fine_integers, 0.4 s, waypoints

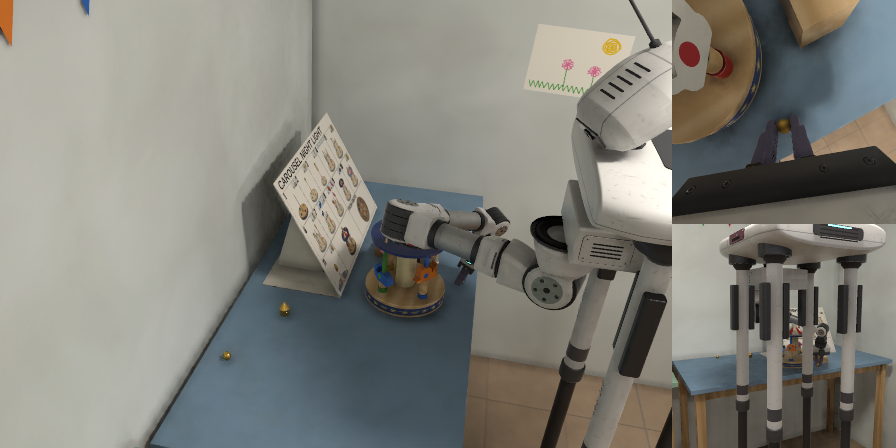R 408 -435 827, 28 -10 -95, -33 -94 0, 19. Base. Camera 462 1148 1912, 17 -84 -51, -98 -21 3
40801,-43478,82691,30106,-5182,4645,1874,0,0,0

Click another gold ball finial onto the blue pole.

40361,-42530,87846,30108,-5184,4647,49,0,6,5
